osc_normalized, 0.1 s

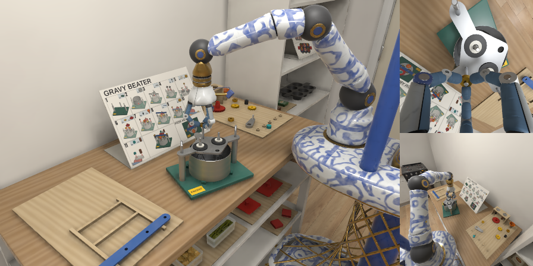R 413 399 1053, -1 -1 -100, -20 98 -1, 16, tips 0 -17 132, 14 7 132, -13 7 132. Base. Camera -200 1094 1526, 59 -65 -47, -74 -67 0

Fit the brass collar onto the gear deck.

[0.000, 0.001, -0.080, 0.000, 0.000, 0.000, 0.98, 0.000, 0.000, 0.000, 0.000, 0.000, 0.000, 0.000, 0.000, 0.000, 0.000, 0.000, 0.000]
